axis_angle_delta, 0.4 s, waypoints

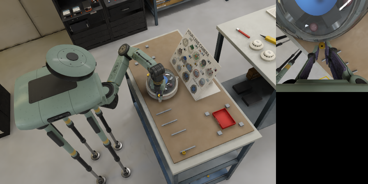R 556 -79 93, -2 -1 -100, 82 -57 -2, 18. Base. Camera 304 -905 1312, 9 60 -80, 94 -32 -14

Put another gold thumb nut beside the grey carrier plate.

position: -0.2 0.2 0.0; rotation: 0.00 0.00 -1.00 21.2; gripper: 1.0
base: 0.0 0.0 0.0
